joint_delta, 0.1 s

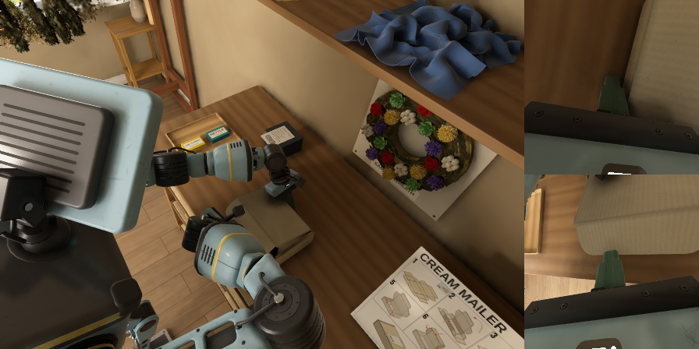R joints 133 18 -116 126 48 -60 115, 457 9 138, 56 30 -77, 23 -95 -21, 0. L joints 96 -4 -54 26 68 -72 -67, 688 7 36, 12 -40 -91, -99 -4 -11, 0. Torso joints 427. Base. Camera 250 -404 946, 37 50 -78, 82 -57 3

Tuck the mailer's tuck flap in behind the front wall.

R499500500499500500500501 L497520502551496482528502 B500500500
